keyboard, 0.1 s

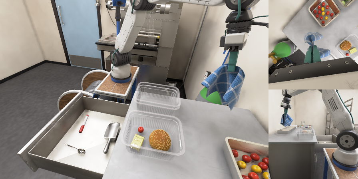R 370 180 433, 19 97 -17, -67 0 -74, 4. Camera 655, 3 56 83, 100 -5 0

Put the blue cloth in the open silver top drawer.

> z2
